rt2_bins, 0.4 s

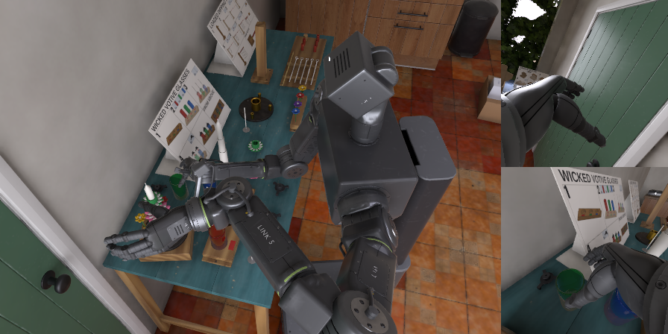R 576 -277 921, 58 -2 -82, -3 -100 0, 74, tips 13 -4 105, 18 83 105, 3 82 105, -11 83 102, -23 82 89. L 541 234 1449, 91 -33 -26, -39 -90 -21, 81, tips 13 10 103, 18 -89 104, 3 -89 105, -11 -90 102, -24 -88 86. Base. Camera 301 610 2066, 1 -62 -78, -100 4 -5

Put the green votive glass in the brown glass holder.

0 137 129 111 128 128 128 21 128 128 128 128 128 128 128 128 128 128 128 128 128 128 128 128 128 128 128 128 128 0 128 128 128 128 128 128 128 128 128 128 128 128 128 128 128 128 128 128
